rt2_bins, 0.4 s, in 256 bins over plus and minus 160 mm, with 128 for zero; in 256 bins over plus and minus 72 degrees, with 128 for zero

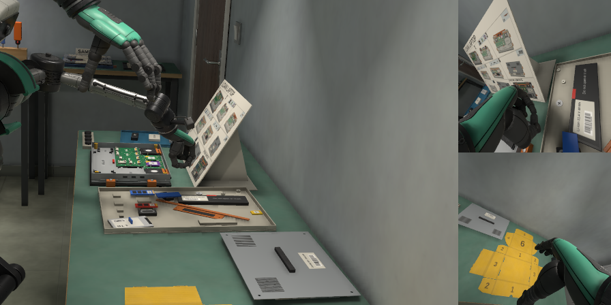R 437 -195 444, 0 0 -100, 100 0 0, 96, tips 15 -12 123, 21 106 124, 4 106 125, -13 107 122, -28 104 102. L 460 562 72, -1 0 -100, -54 -84 0, 0, tips 17 -41 105, 19 -54 107, 7 -44 66, -10 -41 59, -21 -40 53. Base. Camera 681 -1266 658, -5 96 -27, 99 7 8

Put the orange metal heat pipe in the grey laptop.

0 128 128 128 128 128 128 0 128 128 128 128 128 128 128 128 128 128 128 128 128 128 128 145 93 126 128 128 134 171 126 146 130 126 110 129 128 128 133 128 128 131 128 128 130 128 128 128
